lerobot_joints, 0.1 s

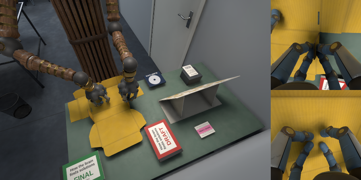R joints 45 43 -105 86 53 -66 3, 581 -57 19, -1 24 -97, 69 70 17, 30, tips 0 -21 172, 29 0 178, 0 29 178, -21 -1 173. L joints -23 16 17 83 4 -91 -37, 681 101 76, 11 -17 -98, -72 67 -19, 3, tips 0 11 177, 11 -1 178, 1 -11 178, -11 1 178. Torso joints 553. Base. Camera 1152 -17 849, -55 21 -81, 38 92 -2
{"right_j1.pos": 44.7, "right_j2.pos": 43.3, "right_j3.pos": -104.5, "right_j4.pos": 85.5, "right_j5.pos": 52.8, "right_j6.pos": -66.2, "right_j7.pos": 3.4, "right_grip.pos": 16, "right_thumb_x.pos": 0.0, "right_thumb_y.pos": -20.7, "right_thumb_z.pos": 172.5, "right_index_x.pos": 29.3, "right_index_y.pos": 0.0, "right_index_z.pos": 178.1, "right_middle_x.pos": -0.2, "right_middle_y.pos": 29.3, "right_middle_z.pos": 178.2, "right_ring_x.pos": -20.6, "right_ring_y.pos": -1.4, "right_ring_z.pos": 173.3, "left_j1.pos": -22.6, "left_j2.pos": 16.1, "left_j3.pos": 17.3, "left_j4.pos": 83.4, "left_j5.pos": 4.2, "left_j6.pos": -91.3, "left_j7.pos": -37.0, "left_grip.pos": 2, "left_thumb_x.pos": 0.0, "left_thumb_y.pos": 11.1, "left_thumb_z.pos": 177.5, "left_index_x.pos": 11.2, "left_index_y.pos": -1.0, "left_index_z.pos": 178.1, "left_middle_x.pos": 0.8, "left_middle_y.pos": -11.4, "left_middle_z.pos": 178.5, "left_ring_x.pos": -10.8, "left_ring_y.pos": 1.0, "left_ring_z.pos": 177.9, "t1.pos": 553.2, "forward.pos": 0.0, "left.pos": 0.0, "turn_left.pos": 0.0}

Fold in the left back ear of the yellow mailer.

{"right_j1.pos": 45.0, "right_j2.pos": 42.6, "right_j3.pos": -104.8, "right_j4.pos": 84.5, "right_j5.pos": 52.7, "right_j6.pos": -64.5, "right_j7.pos": 2.3, "right_grip.pos": 21, "right_thumb_x.pos": 0.0, "right_thumb_y.pos": -30.1, "right_thumb_z.pos": 178.4, "right_index_x.pos": 29.8, "right_index_y.pos": 0.0, "right_index_z.pos": 178.3, "right_middle_x.pos": -0.2, "right_middle_y.pos": 29.4, "right_middle_z.pos": 178.4, "right_ring_x.pos": -30.1, "right_ring_y.pos": -0.3, "right_ring_z.pos": 178.3, "left_j1.pos": -24.6, "left_j2.pos": 9.8, "left_j3.pos": 16.8, "left_j4.pos": 91.7, "left_j5.pos": 5.3, "left_j6.pos": -88.8, "left_j7.pos": -34.1, "left_grip.pos": 0, "left_thumb_x.pos": 0.0, "left_thumb_y.pos": -15.4, "left_thumb_z.pos": 157.8, "left_index_x.pos": -28.7, "left_index_y.pos": -0.2, "left_index_z.pos": 144.4, "left_middle_x.pos": -0.4, "left_middle_y.pos": 29.8, "left_middle_z.pos": 143.9, "left_ring_x.pos": 28.0, "left_ring_y.pos": -0.2, "left_ring_z.pos": 144.9, "t1.pos": 552.4, "forward.pos": 0.1, "left.pos": 0.1, "turn_left.pos": 0.0}
